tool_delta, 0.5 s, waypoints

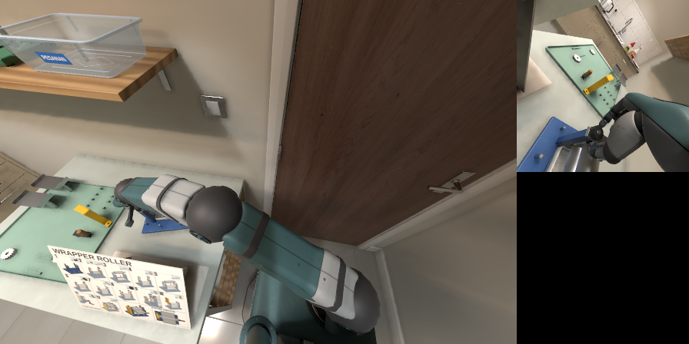R -485 643 303, 2 98 20, -99 -1 16, 19, tips 15 23 124, 15 71 125, 7 44 72. Base. Camera 803, 0 80 60, 100 0 0

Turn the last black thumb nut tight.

R502500500484458457501t500500500i500500500m500500502 B500500500
